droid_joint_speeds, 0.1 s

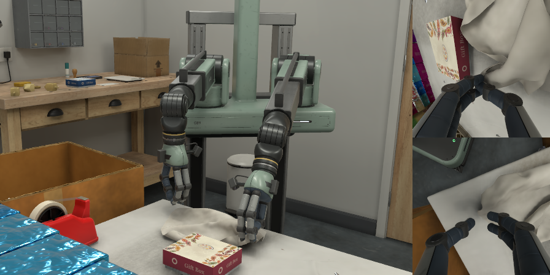R joints 16 85 120 0 -86 -44, 567 -319 804, 0 0 -100, 88 47 -1, 21, tips 0 -20 146, 12 18 146, -12 18 146. L joints -22 82 269 8 -45 -26, 805 -168 795, 51 -32 -80, -55 60 -59, 0, tips 0 -1 143, 12 -3 147, -12 0 146. Torso joints 583. Camera 1799 -410 1259, -96 14 -23, 14 99 2

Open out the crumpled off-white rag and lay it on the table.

[0.00, 0.00, 0.000, 0.00, 0.00, 0.00, 0.83, 0.000, 0.000, 0.000, 0.000, 0.000, 0.000, 0.000, 0.000, 0.000, 0.00, 0.00, 0.000, 0.00, 0.00, 0.00, 1.00, 0.000, 0.143, 0.088, 0.000, -0.136, 0.065, 0.000, -0.132, 0.065, 0.000]
